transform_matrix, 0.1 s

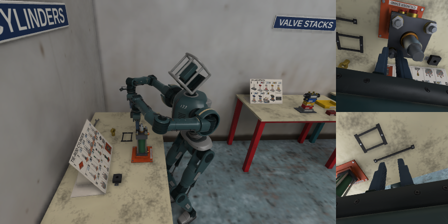R 333 -378 248, 1 -1 -100, -51 -86 0, 25. L 384 -96 230, 0 1 -100, 43 90 1, 17. Base. Camera 746 962 967, -43 -76 -48, -88 47 5
right matrix: 0.859 -0.513 0.008 0.333 -0.513 -0.859 -0.007 -0.378 0.010 0.002 -1.000 0.248; gripper: 0.025
left matrix: -0.903 0.430 0.001 0.384 0.430 0.903 0.007 -0.096 0.003 0.007 -1.000 0.230; gripper: 0.017
base: 0.000 0.000 0.000

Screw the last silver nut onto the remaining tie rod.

right matrix: 0.859 -0.513 0.008 0.333 -0.513 -0.859 -0.007 -0.378 0.010 0.002 -1.000 0.249
left matrix: -0.581 0.814 0.004 0.385 0.814 0.581 0.006 -0.095 0.002 0.007 -1.000 0.230; gripper: 0.015
